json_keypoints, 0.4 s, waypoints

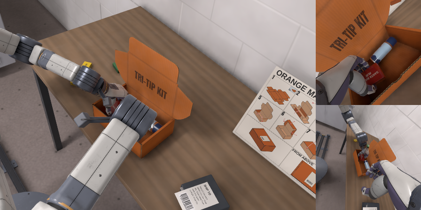R 378 -327 1130, 0 0 -100, 50 87 0, 37, tips 15 21 124, 21 73 125, 4 73 125, -13 74 122, -28 76 109. L 511 -40 881, 0 0 -100, -100 -1 0, 51, tips 15 -12 124, 21 -78 125, 4 -77 125, -12 -77 121, -28 -74 109. Base. Camera 124 -769 1798, 42 54 -73, 83 -56 7
{"right": {"points": [377.9, -327.1, 1250.0, 364.3, -351.9, 1129.9, 392.7, -302.1, 1130.1], "thumb": [15.2, 20.5, 124.1], "index": [21.3, 72.8, 125.0], "middle": [4.1, 72.9, 125.1], "ring": [-13.0, 73.8, 121.7], "little": [-27.8, 75.7, 109.0]}, "left": {"points": [511.6, -40.1, 1000.6, 476.2, -40.6, 880.6, 546.8, -39.8, 880.5], "thumb": [15.3, -11.9, 124.5], "index": [20.6, -77.5, 125.0], "middle": [3.7, -77.5, 124.8], "ring": [-12.3, -76.9, 121.4], "little": [-27.6, -74.1, 109.1]}, "base": [0.0, 0.0, 0.000]}

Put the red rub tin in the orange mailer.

{"right": {"points": [377.9, -327.6, 1249.9, 364.2, -352.4, 1129.8, 392.7, -302.5, 1130.0], "thumb": [15.3, 20.3, 124.2], "index": [21.2, 72.8, 125.0], "middle": [4.2, 72.9, 125.1], "ring": [-13.0, 73.9, 121.6], "little": [-27.7, 75.9, 108.9]}, "left": {"points": [509.9, -40.6, 962.3, 482.2, -41.3, 842.2, 537.8, -40.2, 842.3], "thumb": [13.3, -23.9, 123.5], "index": [20.6, -70.5, 124.1], "middle": [3.8, -73.5, 124.0], "ring": [-12.2, -74.6, 121.0], "little": [-27.6, -73.9, 109.0]}, "base": [-0.1, 0.1, 0.000]}
